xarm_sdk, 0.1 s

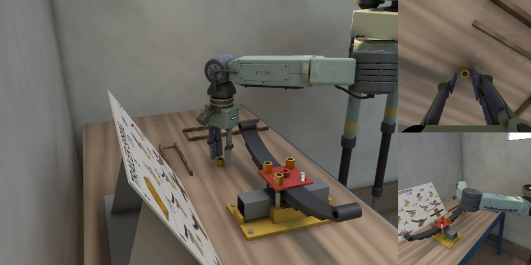R 699 -130 36, 1 0 -100, 18 -98 0, 34. Base. Camera 1268 666 515, -49 -78 -39, -84 54 -3
arm.set_servo_cartesian([699.1, -129.5, 36.3, 179.8, -0.4, 10.1])
arm.set_gripper_position(241)
base.move(0.0, 0.0, 0.0)

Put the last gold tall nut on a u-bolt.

arm.set_servo_cartesian([699.1, -129.5, 33.5, 179.8, -0.5, 10.1])
base.move(0.0, -0.1, 0.0)
